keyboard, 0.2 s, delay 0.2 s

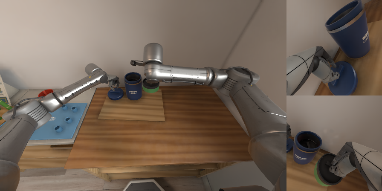R 48 386 506, 0 100 0, 23 0 97, 0, tips 16 38 134, 17 59 136, 7 49 68, -11 46 60. L -219 544 619, 0 100 0, -58 0 -82, 7, tips 16 -34 134, 17 -67 135, 6 -47 80, -11 -44 71. Base. Camera 631, 0 71 70, 100 0 0

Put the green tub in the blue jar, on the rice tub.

R> a33 r5 w29 L> x1
